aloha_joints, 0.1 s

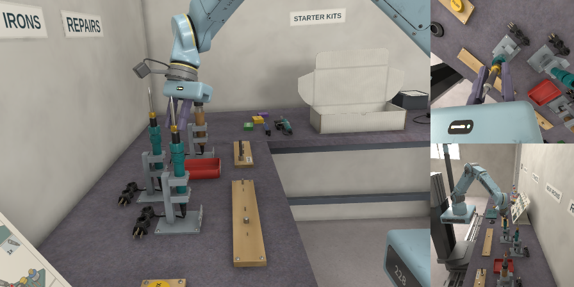R joints 42 39 1 85 8 71 51, 543 -311 237, 25 34 -91, 81 -59 0, 24. Torso joints 483. Base. Camera 411 347 404, 6 -95 -31, -100 -4 -7
[0.729, 0.686, 0.024, 1.491, 0.147, 1.237, 0.883, 0.34, 0.483, 0.000, 0.000, 0.000]

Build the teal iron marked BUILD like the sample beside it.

[0.754, 0.778, 0.125, 1.312, -0.143, 1.530, 0.488, 0.34, 0.483, 0.000, 0.000, 0.000]
